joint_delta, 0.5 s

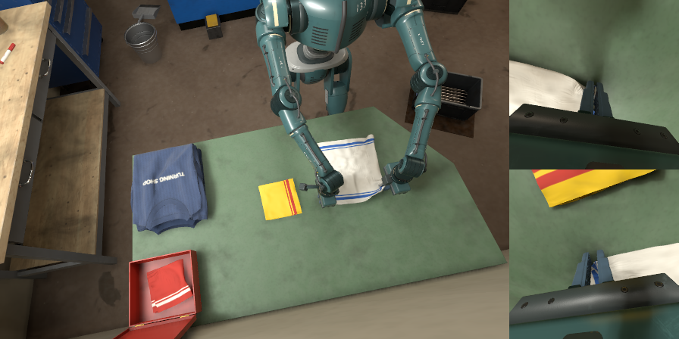R joints 78 3 -111 28 104 -70 -65, 615 -122 818, -1 0 -100, -100 0 1, 12. L joints 75 8 -97 34 90 -73 -62, 610 138 822, -1 0 -100, 100 1 -1, 4. Torso joints 425. Base. Camera 876 -348 1843, -39 -2 -92, 14 99 -8

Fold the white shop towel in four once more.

R502506498514480540515526 L501507497517478539516534 B500500500
